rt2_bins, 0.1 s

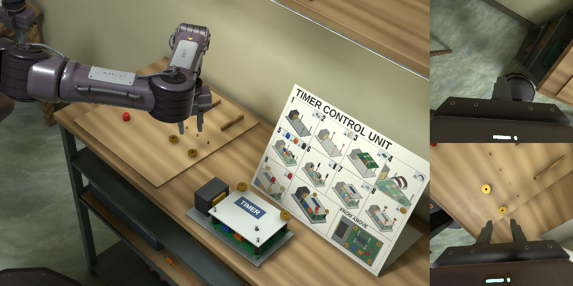R 449 -397 117, 0 0 -100, 62 -78 0, 39. L 554 248 135, 0 0 -100, 0 -100 0, 0. Base. Camera -771 -1091 1307, 67 34 -66, 45 -89 0

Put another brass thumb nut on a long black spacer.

0 134 144 123 128 128 153 165 128 128 128 128 128 128 255 128 128 128
